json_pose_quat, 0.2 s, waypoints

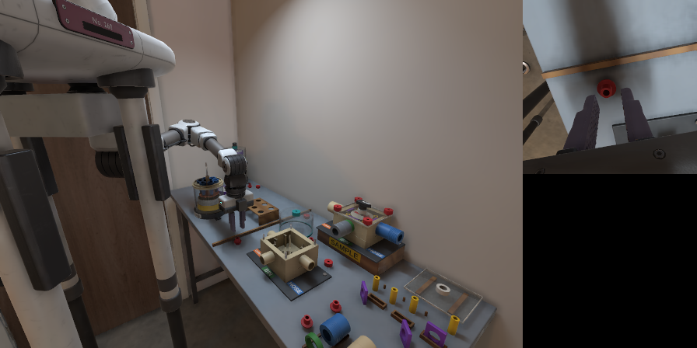R 352 -297 66, 0 1 -100, 68 -73 0, 26. Base. Camera -359 -486 491, 94 13 -31, 13 -99 -2
{"arm": {"position": [0.352, -0.297, 0.066], "rotation": [0.003, -0.931, -0.364, -0.001], "gripper": 0.026}, "base": [0.000, 0.000, 0.000]}

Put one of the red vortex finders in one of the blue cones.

{"arm": {"position": [0.344, -0.297, 0.056], "rotation": [0.002, -0.937, -0.349, 0.000]}}
